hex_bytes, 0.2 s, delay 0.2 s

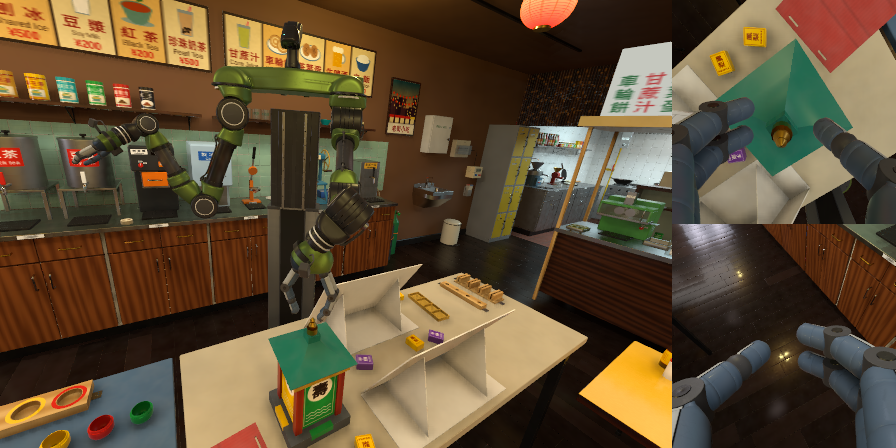R -863 151 980, -82 56 -9, -11 0 99, 20, tips 0 -19 146, 12 18 146, -12 18 146. L -34 369 522, -1 99 -14, -98 2 21, 44, tips 0 31 146, 12 -30 147, -12 -30 147. Base. Camera 722, 2 31 95, 100 -7 0

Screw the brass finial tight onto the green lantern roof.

801806800800800800D908008008008008008008008008006589817D47BA8D988DA59800800800800800800800800800800800800
